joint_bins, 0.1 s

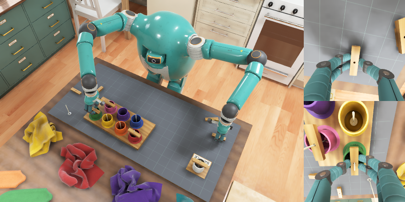R joints 127 38 -110 65 118 -78 44, 602 -108 91, 0 -10 -100, 100 1 0, 14, tips 0 -16 146, 12 16 147, -12 15 147. L joints 103 114 -102 103 103 -70 16, 372 543 36, 0 0 -100, -99 -16 0, 15, tips 0 17 146, 12 -15 147, -12 -16 147. Torso joints 433. Base. Camera 1129 569 1207, -52 -31 -79, -51 86 1

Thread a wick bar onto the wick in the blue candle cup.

128 128 128 128 128 128 128 33 128 127 128 128 129 128 128 129 128 130 123 134 134 127 123 139 0 128 126 127 128 129 128 128 129 128 128 128 128 128
